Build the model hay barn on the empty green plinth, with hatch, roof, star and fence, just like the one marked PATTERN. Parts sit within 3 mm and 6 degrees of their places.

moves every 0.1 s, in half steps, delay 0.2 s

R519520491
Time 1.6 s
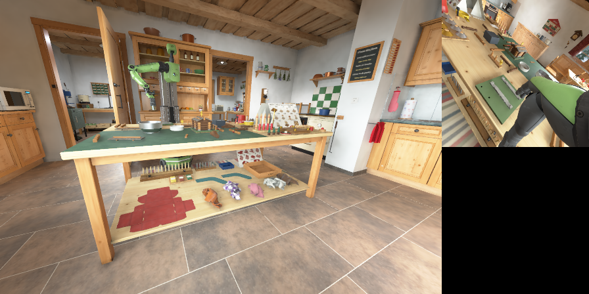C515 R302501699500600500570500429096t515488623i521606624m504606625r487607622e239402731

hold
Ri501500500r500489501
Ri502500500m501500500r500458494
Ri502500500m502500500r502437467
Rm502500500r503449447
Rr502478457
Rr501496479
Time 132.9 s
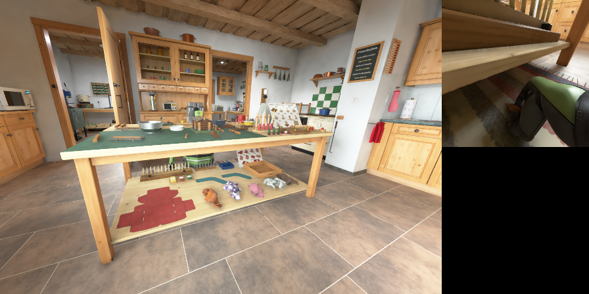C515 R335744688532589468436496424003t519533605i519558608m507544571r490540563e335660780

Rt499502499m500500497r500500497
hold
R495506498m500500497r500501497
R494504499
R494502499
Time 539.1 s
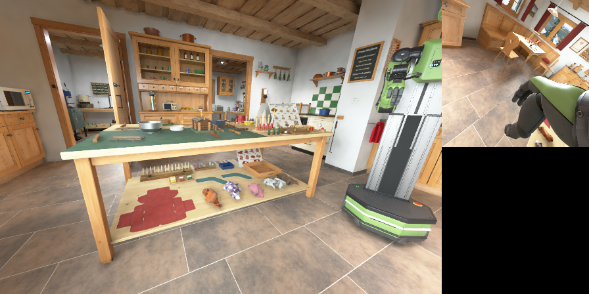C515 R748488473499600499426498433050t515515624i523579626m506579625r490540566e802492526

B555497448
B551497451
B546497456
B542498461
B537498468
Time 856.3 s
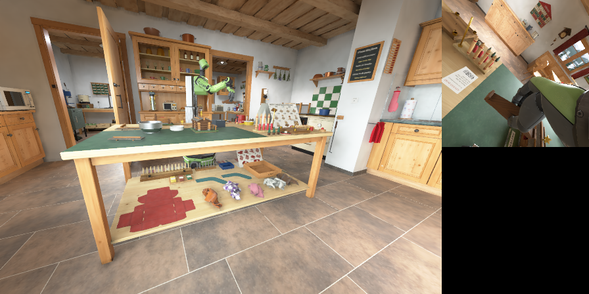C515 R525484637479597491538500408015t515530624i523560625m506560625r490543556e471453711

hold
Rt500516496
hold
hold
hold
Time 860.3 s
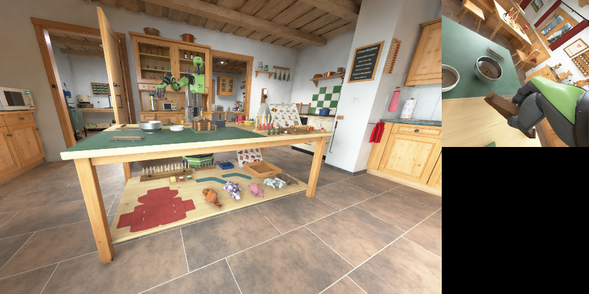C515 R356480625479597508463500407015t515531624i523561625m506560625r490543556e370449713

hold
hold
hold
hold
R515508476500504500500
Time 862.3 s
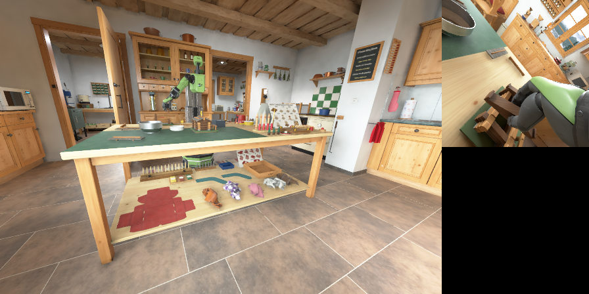C515 R356512663491598520413502451015t515531624i523561625m506560625r490543556e361469732

R519558493
R519544487
R521528483500500500500
hold
hold
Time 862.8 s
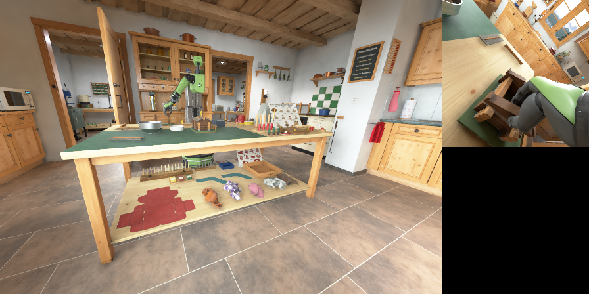C515 R355524669493597521409502459015t514531623i523560625m506561625r490543556e360474737

hold
hold
Rt502516496
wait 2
R518518480502508501500
R516522479504514500500
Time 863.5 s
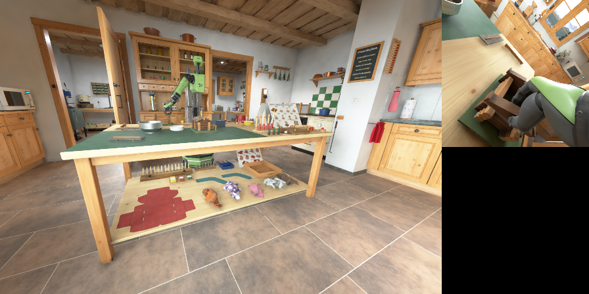C515 R356524669493597521409502459015t514531624i523560625m506561625r490543556e360474737

hold
R519514478502504501500
R518512480
hold
hold
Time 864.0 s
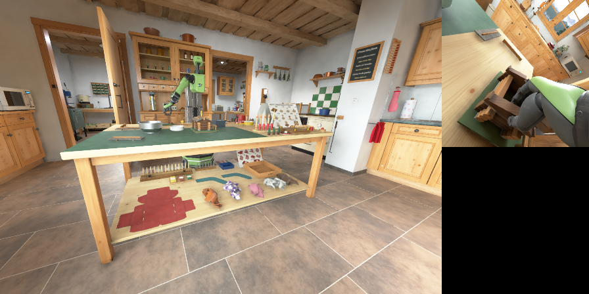C515 R355525669495597524406504465015t514531624i523561625m506561625r490543556e363474735

hold
hold
Rt503516495m500492497
hold
hold
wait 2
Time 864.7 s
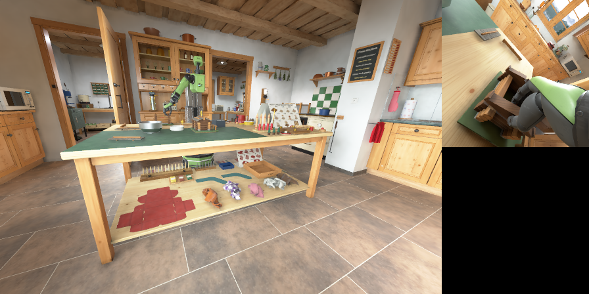C515 R355525669495597523406504466015t515531624i523561625m507561626r490543556e363474735

hold
R519514478502498501500
R519516478
R519518478502498501500
R519520478502500501500
R518522480
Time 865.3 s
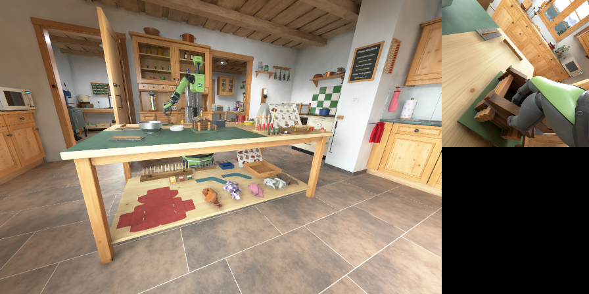C515 R355526669495597524407504465015t516531624i524561625m507561626r490543556e363474735

R518522480
hold
hold
hold
hold
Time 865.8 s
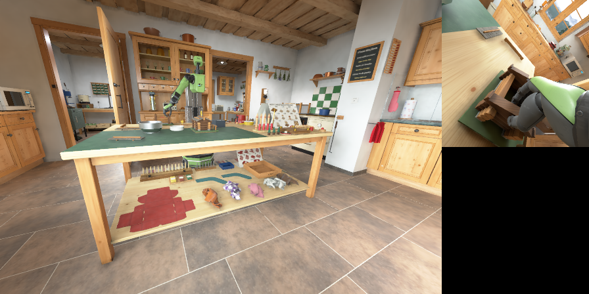C515 R355528669496597525407505465015t515531624i523561625m507561626r490543556e363474735

hold
hold
R518514480501498503500
R518512480
R517512481499496502500
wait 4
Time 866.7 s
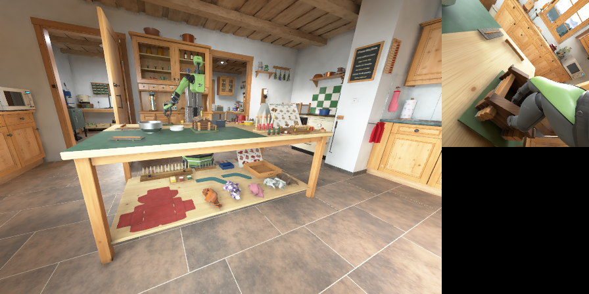C515 R355528669495597524407504463015t516531624i524561625m507561626r490543556e362474736

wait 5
Rt501508498i500496499m499496498
Rt500499500i500499500m500499500
Rt500499500i500502500m500502500
Rt500498500i500503500m500503500
Rt500497500i500504500m500504500
Rt500493500i500507500m500508500r500499502
Rt500495500r500499505
Rt500498500r500499505
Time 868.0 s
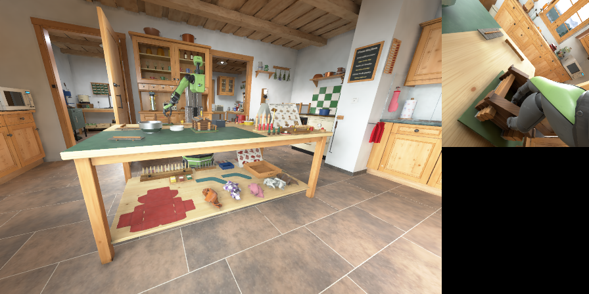C515 R355528669495597524407504463023t515527624i524565625m507565626r490543556e362474735

Rr500499506
Ri500501500r500499505
R518508480r500499504
R518498480501500503500
R519480478
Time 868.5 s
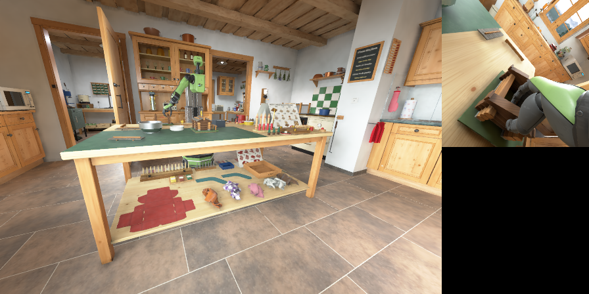C515 R355528669495597524407504463032t515523624i524570625m507571626r490541564e362474735

R519464478502500505500
R521460479502500505500
R520468480502500505500
R520482480
hold
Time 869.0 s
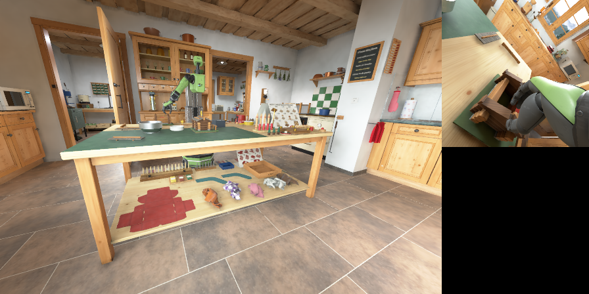C515 R355519669492597525407502463032t515523624i524570625m507571626r490540566e361472734

hold
hold
R520506476497500503500t500492500i500508500m500508500
R516502474492502503500t500491500i500509500m500509500
R510498474487504505500
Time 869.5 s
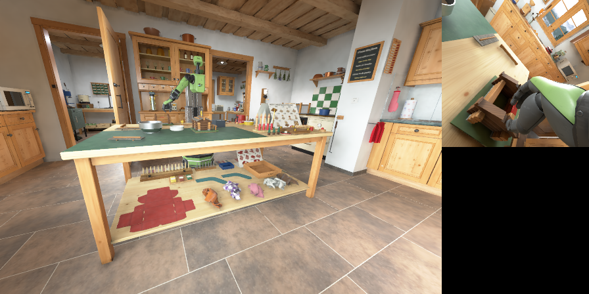C515 R355515669491597524407501462035t515522624i524572625m507572626r490540566e360471734

R504494476481506507500
R504486476475508506500
R504482476471508507500
R506478476468508508500
R507476479468506508500
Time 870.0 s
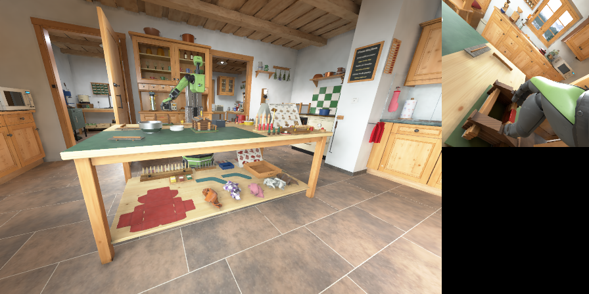C515 R351510667488599506406490468050t515515624i524579625m507580626r490540566e353471737

R513476482467504505500
R518476484468504503500
R522480486471502502500
R525486487476500500500
R525494489484500502500
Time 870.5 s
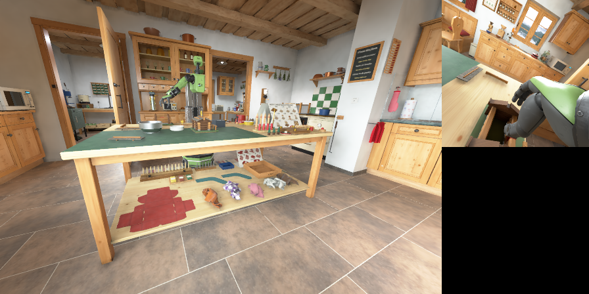C515 R348500665485596478405480476050t515515624i524579625m507580626r490540566e343467742

R525500489491500500500
R524508486496500500500
R524512486
hold
hold
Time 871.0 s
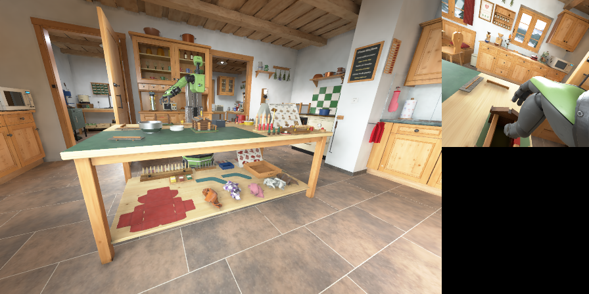C515 R349497665485594469405478478050t515515624i524579625m507580626r490540566e340466743

B500500502
B499500507
B497500514
B495500523
R523512488 B493500531
B492500538
R525512489 B491500543
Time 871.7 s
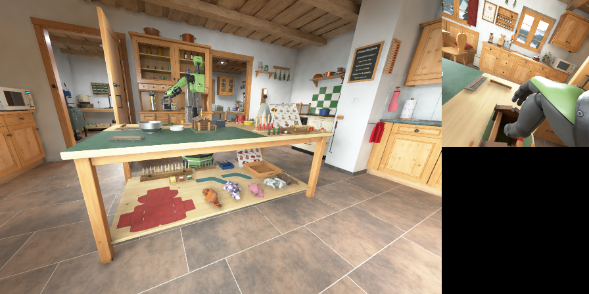C515 R355497664486594469406478474050t515515624i524579625m507580626r490540566e343466741

B491500549
B489499558
B487499565
R526512492 B485499569
B484499573
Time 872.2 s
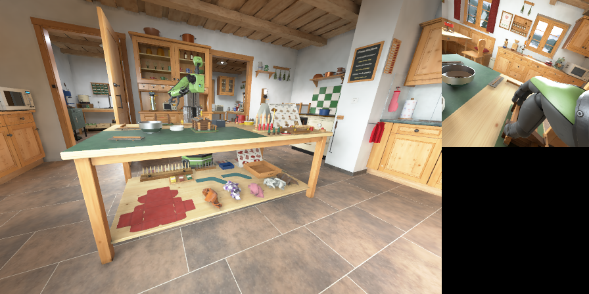C515 R380497660492594467412478459050t515515624i524579625m507580626r490540566e355466734

B483499577
R527514494 B482499581
B482498584
B482498586
B482498586
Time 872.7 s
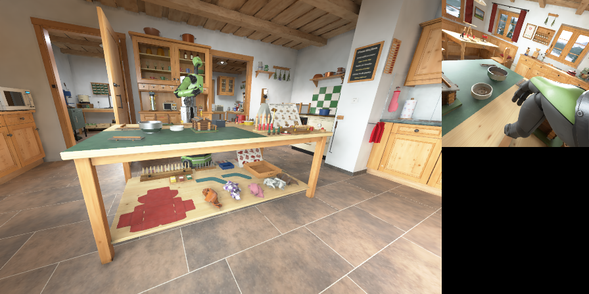C515 R421497663501594467426478437050t515515624i524579625m507580626r490540566e377466728

B482498585
B482498585
B482498585
B483498583
B483498582
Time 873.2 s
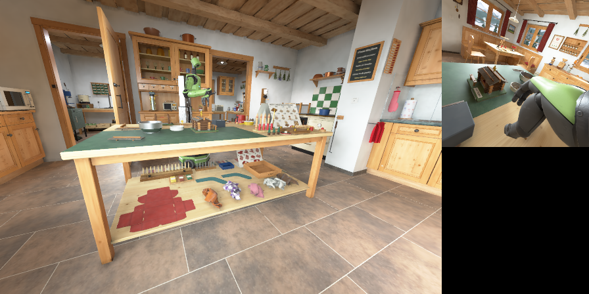C515 R469497683512594469452478415050t515515624i524579625m507580626r490540566e408466730

B485498581
B485498575
B485498568
B485498562
B487498557
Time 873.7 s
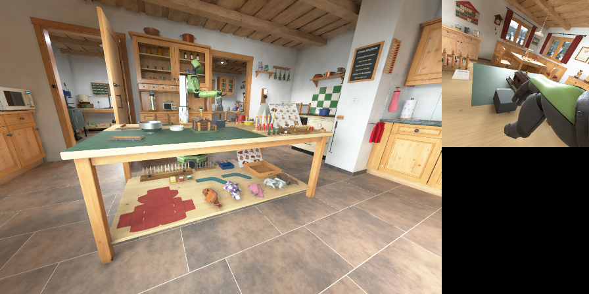C515 R505498715520594471476476406050t515515624i524579625m507580626r490540566e428467737

B489498552
B491498547
R488496482 B492498540
B493498533
R495498482 B495499526
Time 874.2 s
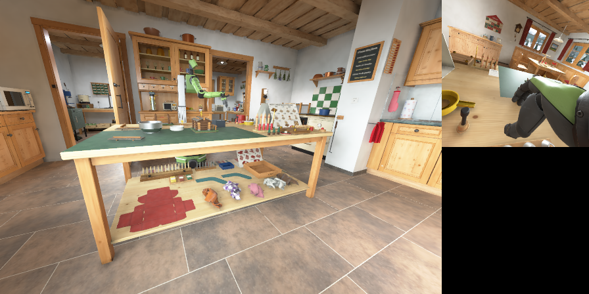C515 R522499739525594477496477403050t515515624i524579625m507580626r490540566e441467747

B497499518
B498499511
B498499508
R493498481 B494499514
B486498528
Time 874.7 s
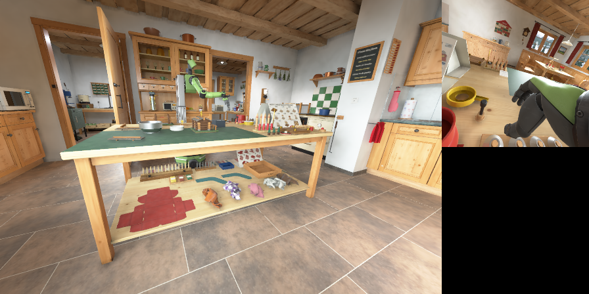C515 R527499749527594479504477403050t515515624i524579625m507580626r490540566e446467751

R495494487 B478498541
B471498548
B466497554
R495498482 B462497562
B461497565
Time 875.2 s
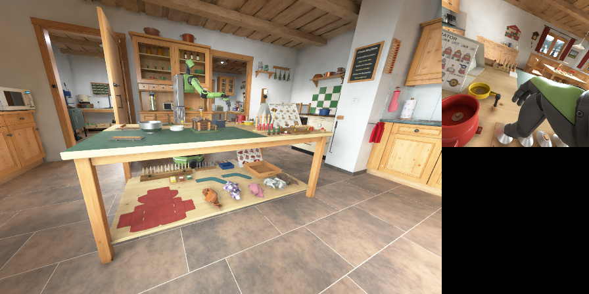C515 R530499769530594483519477405050t515515624i524579625m507580626r490540566e450467759

B462497564
R499496487 B464498563
B467498555
B473499546
R503498484 B480499533
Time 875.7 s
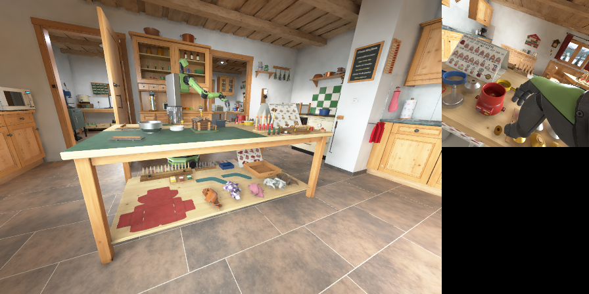C515 R527499797533594491541477412050t515515624i524579625m507580626r490540566e451467768

B488500520
R505500485 B494500506
R503500484 B492500495
B482500480
R491490491501500498500 B469501462
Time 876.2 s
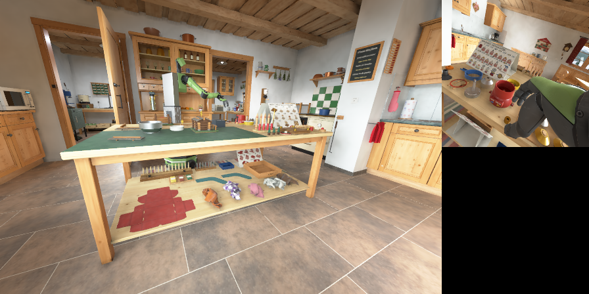C515 R523500807533594495550478416050t515515624i524579625m507580626r490540566e449466770

R489490486 B457502443
B448504430
B442505423
R499500487 B439505420
B439505421
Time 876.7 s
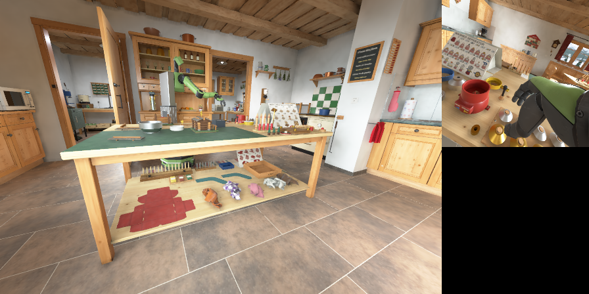C515 R509499771533594490538477411050t515515624i524579625m507580626r490540566e432466744

B442505424
B447505432
B455504444
R500500485 B466503458
R496494494 B479502475
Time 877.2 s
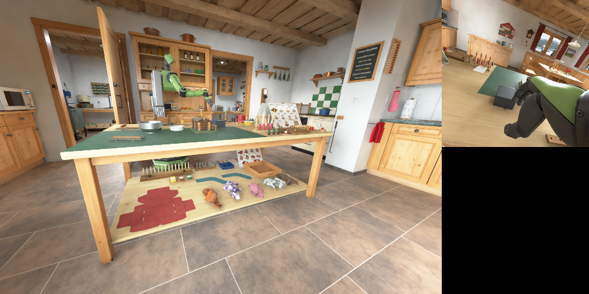C515 R470499708529594481513477404050t515515624i524579625m507580626r490540566e390466702

B491502491
R502498490
hold
hold
hold
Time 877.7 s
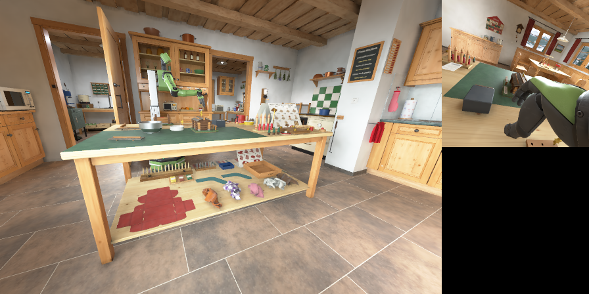C515 R454499691528594479505477403050t515515624i524579625m507580626r490540566e374466692

hold
hold
hold
hold
hold
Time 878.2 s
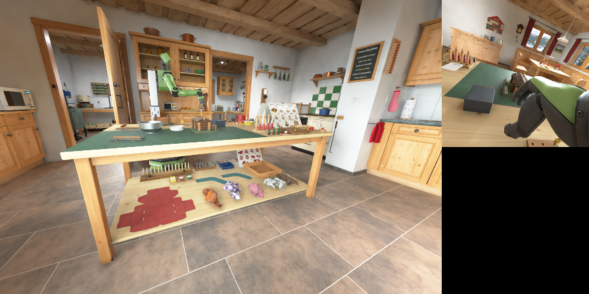C515 R455499691528594479505477403050t515515624i524579625m507580626r490540566e374466692

R491498487 B500500500
R493498486 B500500498
B500500492
B500500483
B500500474
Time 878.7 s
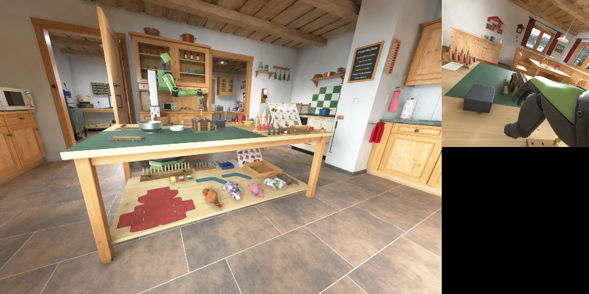C515 R454500691528594479505477403050t515515624i524579625m507580626r490540566e374467692

B500500466
B500500459
R492496483 B500500452
B500500445
B501500438
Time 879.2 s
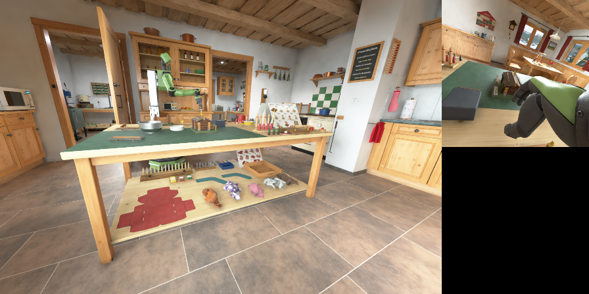C515 R443500674525594476494477403050t515515624i524579625m507580626r490540566e361466683

B501500432
B501500427
R495500491500500500500 B500500420
R502498510 B501500418
B501500417
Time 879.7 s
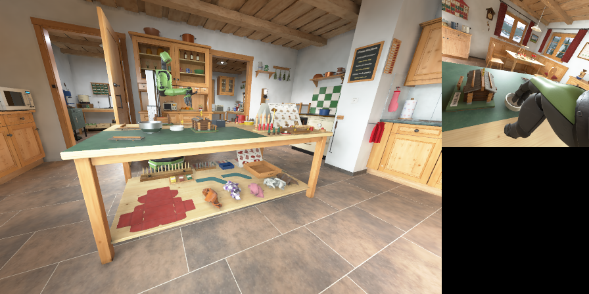C515 R417499644520594472474478406050t515515624i524579625m507580626r490540566e342466673

R494488524 B501500415
B500500413
B500500413
B500500414
B501500415
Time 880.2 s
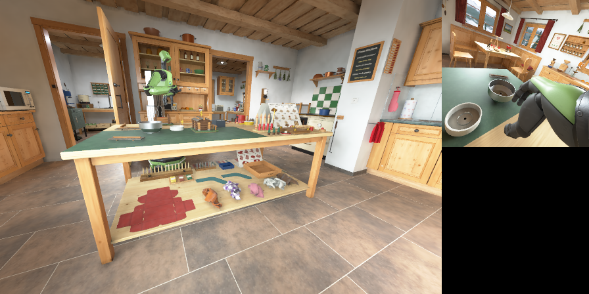C515 R365498616509594466444477420050t515515624i524579625m507580626r490540566e299466666

B501500417
R500498504 B501500420
B500500424
B500500429
B500500435
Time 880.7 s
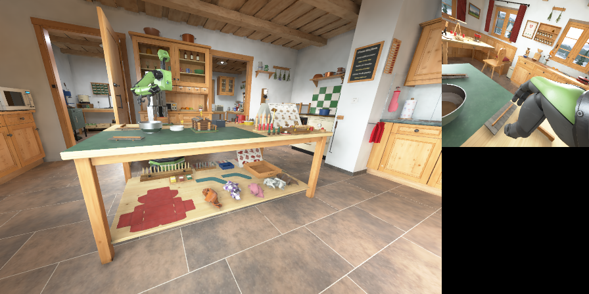C515 R319499604500594465425477438050t515515624i524579625m507580626r490540566e273466670

B501501441
R536516488 B502501447
B501501453
B500501460
B500501468
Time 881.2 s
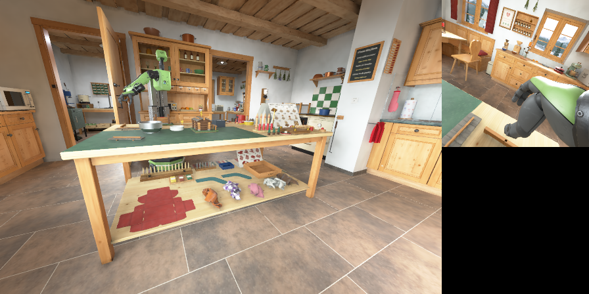C515 R277498605492594467413477457050t515515624i524579625m507580626r490540566e250466679

R528514491 B502501475
R530514487 B502501482
R527514488 B502501489
hold
hold
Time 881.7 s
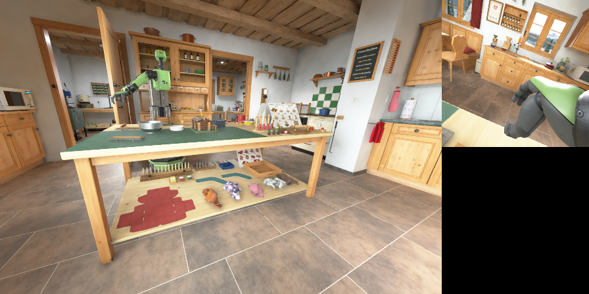C515 R259498609489594468409478466050t515515624i524579625m507580626r490540566e240466685

hold
hold
B500500501
B500500509
B500500519
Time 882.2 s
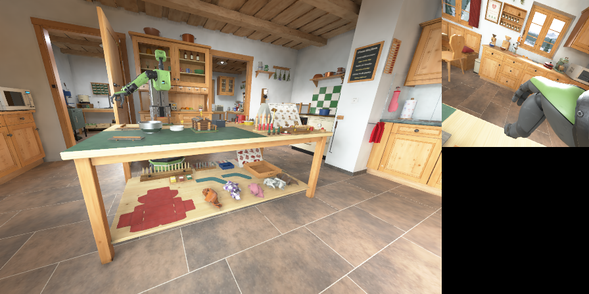C515 R259497609489594468408478467050t515515624i524579625m507580626r490540566e240466685

B500500522
B500500513
hold
hold
R520524489500500500500 B500500500
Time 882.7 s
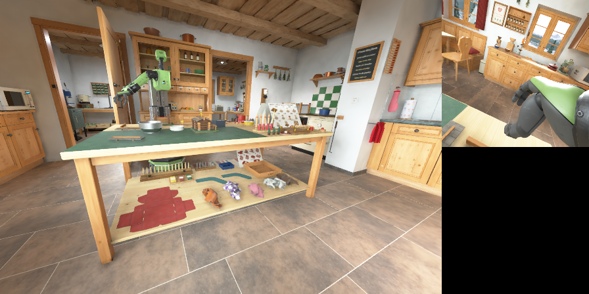C515 R267498607491594467410478462050t515515624i524579625m507580626r490540566e244466682

R521536487
R520556485503500497500
R518574484504498495500
R514596484505498494500
R510608487504498491500
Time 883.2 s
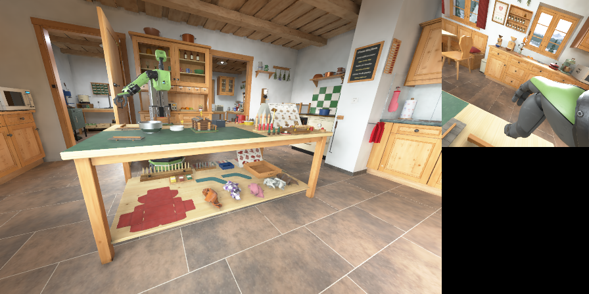C515 R267502606492594468410479461050t515515624i524579625m507580626r490540566e245467683

R509614491505500489500
R508610497504498491500
R510600502505498494500
R509584504505498494500
R512564503
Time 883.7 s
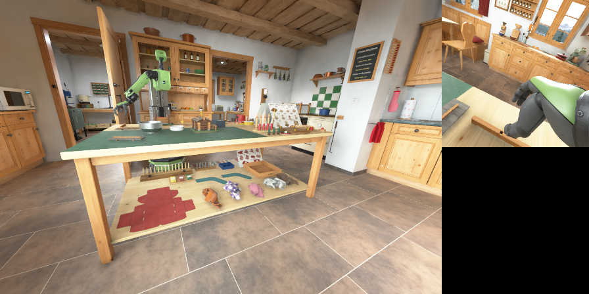C515 R265525605501596473409489459050t515515624i524579625m507580626r490540566e248473688

R512546503501500498500
R513530499
hold
hold
R516516494
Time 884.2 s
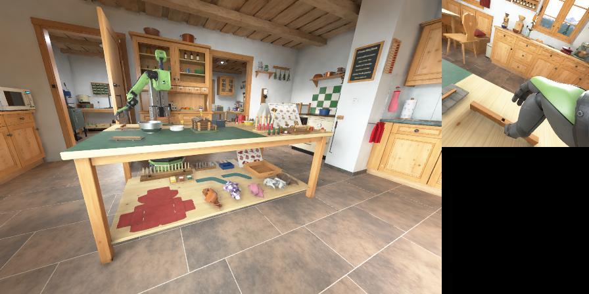C515 R264537607505597476409494458050t515515624i524579625m507580626r490540566e250477690

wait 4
R516524494500504500500
R518534495501506498500t500505500i500496500m500495500
R522546495502508495500t500512500i500488500m500488500
R525552494503510493500t500505500i500498500m499498499
R520552494502506495500i500498500m500497499
R518548495502502496500t499503500i500496500m500496500
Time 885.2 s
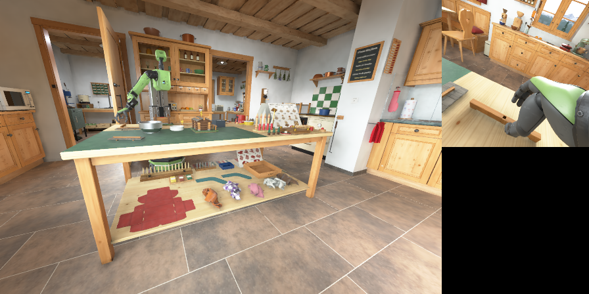C515 R264540608507597477408497461041t515519624i524575625m507574626r490540566e253478690

R516542494501500498500i500495500m500495500
R514534493501500498500i500495500m500496500
Rt501505499i499497499m500497499
R516520494t501500500i500499500m500499500
Rt500501500
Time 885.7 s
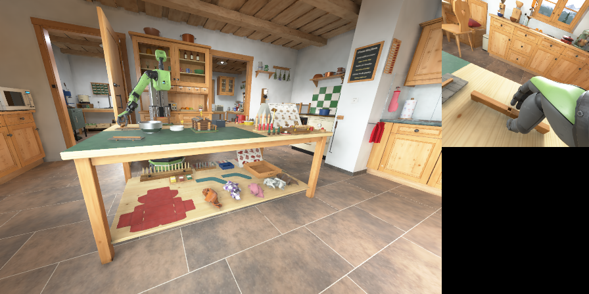C515 R265548607511597479407502464029t515525624i524569625m506568625r490540566e257479689

Rt500503500i500497500m500496500
Ri500495500
Rt500504500i500495500m500495500
Rt500504500i500496500m500496500
Ri500495500m500496500
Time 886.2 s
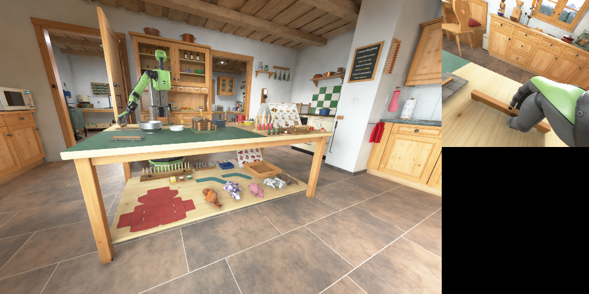C515 R265549607511597479407502464018t515530624i524563625m506563625r490540566e258480689

Rt500504500i500495500m500495500
Rt500504500i500495500m500495500
Ri500495500m500495500
Rt500503499i500498499m500499499
Rt501510497i499496498m499497498r500500498
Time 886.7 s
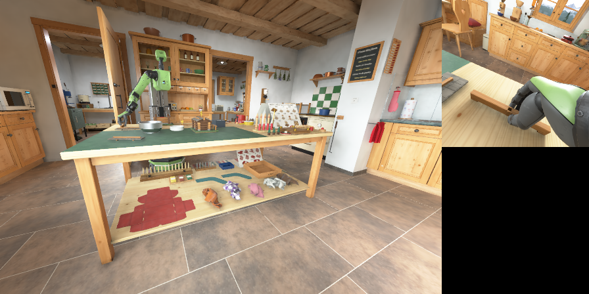C515 R265549607511597479407502464010t515533625i524558626m507558626r490540566e258480689

Rt501516494i498495497m499495496r500500497
Ri498494498m499494497
Rt501515495i498492497m500493497r500500497
Rm500492497r500500497
Ri499491497
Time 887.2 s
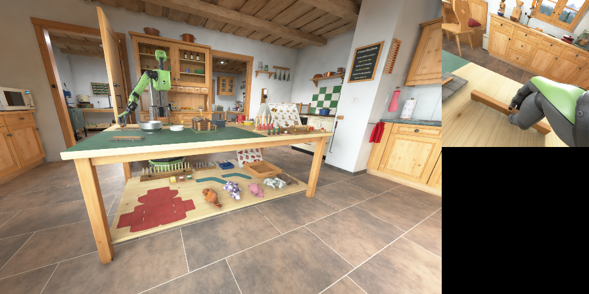C515 R265549607511597479407502464007t515536624i523558625m506558625r490540563e258480689

Rr500501497
hold
R516510494
R516498494r500501498e487484509
R514482493e489466510
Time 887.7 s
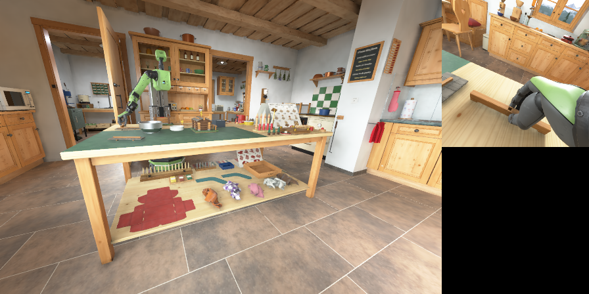C515 R265549607511597479407502464007t515535624i524557625m507557625r490541558e258480689

R513466495e487454509
R515460496r500501499e484454511
R513462495e484454511
R514470493e487456509
R514484493e493460510
